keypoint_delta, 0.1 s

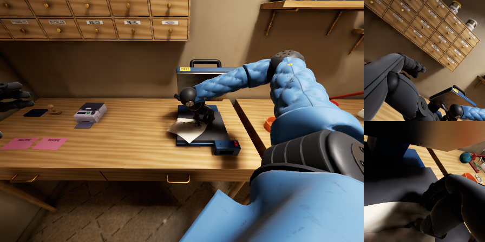R 103 436 501, 0 100 0, 82 0 58, 26, tips 17 29 123, 26 71 124, 6 71 124, -14 67 121. L -322 135 189, 90 15 41, 38 18 -91, 96, tips 17 13 122, 29 -106 124, 6 -107 125, -18 -107 121. Camera 502, 0 65 76, 100 0 0

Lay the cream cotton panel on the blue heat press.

R523502510500499493499499507t500499500i500501500m500501500r500500500 L500500500
